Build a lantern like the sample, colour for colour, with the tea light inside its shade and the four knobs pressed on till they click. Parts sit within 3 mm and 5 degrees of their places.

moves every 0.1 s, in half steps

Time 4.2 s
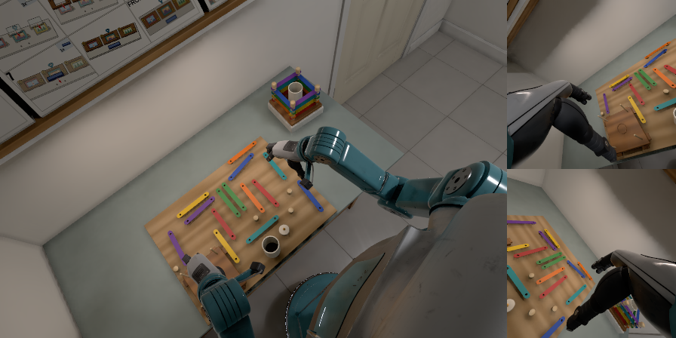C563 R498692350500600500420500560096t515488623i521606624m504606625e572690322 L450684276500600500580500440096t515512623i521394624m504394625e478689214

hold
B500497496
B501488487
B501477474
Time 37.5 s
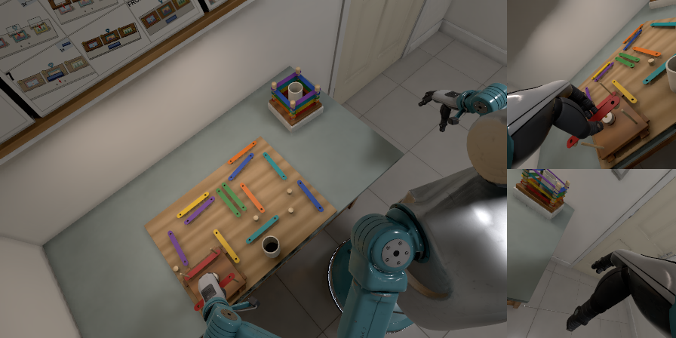C563 R626724407500600500469500595096t515488623i521606624m504606625e672722345 L444726271498600503563504423015t515469624i521439625m504438625e524692225

hold
hold
hold
L503512499495502504500
L504524500493504507500
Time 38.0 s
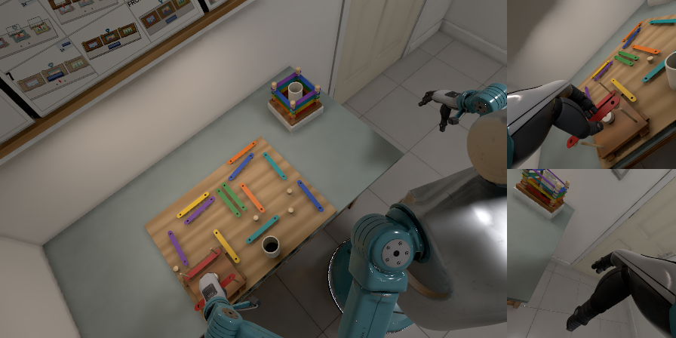C563 R626724407500600500469500595096t515488623i521606624m504606625e672722345 L444728271496600501562503422015t515469624i521439625m504438625e524692225

L503524499496504507500
L500518500
L500516500
L500516500
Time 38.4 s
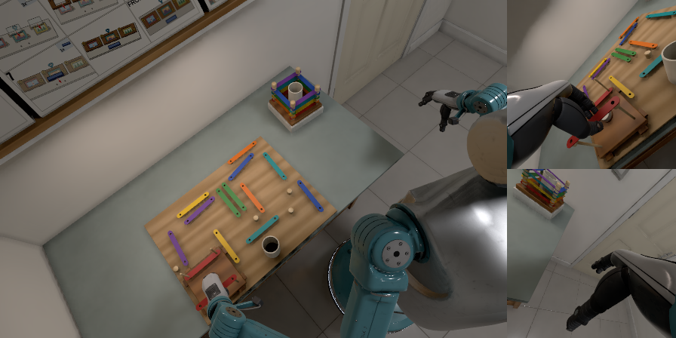C563 R626724407500600500469500595096t515488623i521606624m504606625e672722345 L444732271494600500561504421015t515469624i521439625m504438625e526694225

L500510500
L500504500
hold
hold
L502516501500498500500
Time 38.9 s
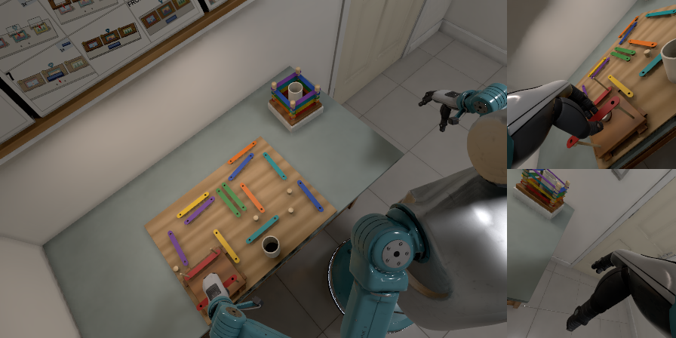C563 R626724407500600500469500595096t515488623i521606624m504606625e672722345 L444733271494600500561504421015t515469624i521439625m504438625e526695226

L503536499
L501556498
L500568500
L500570500
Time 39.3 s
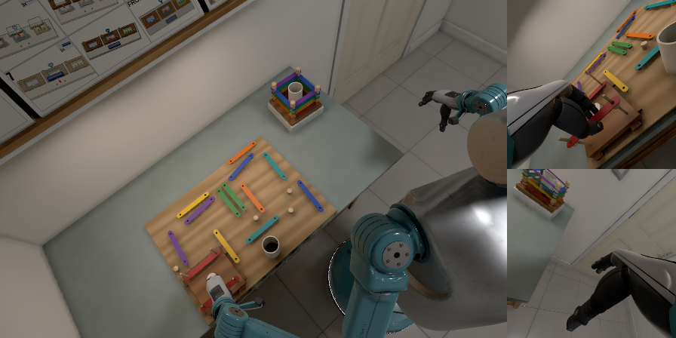C563 R626724407500600500469500595096t515488623i521606624m504606625e672722345 L445744271494600500562504422015t515468624i521439625m504438625e528698228

L500564500
L500546500499500502500
L500526500
L500510500
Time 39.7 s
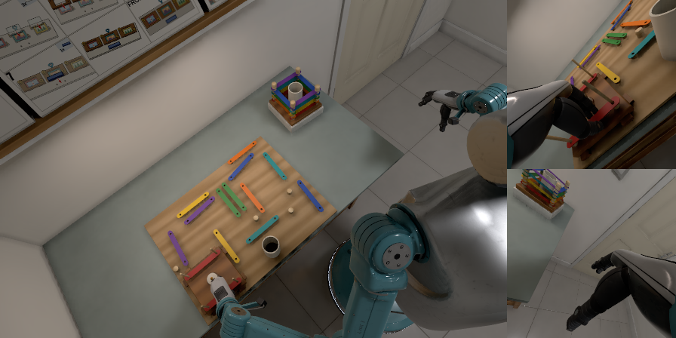C563 R626724407500600500469500595096t515488623i521606624m504606625e672722345 L445754271493600500562504422015t515468624i521439625m504438625e529702231

L500504500
hold
hold
Lt499497499i500502500
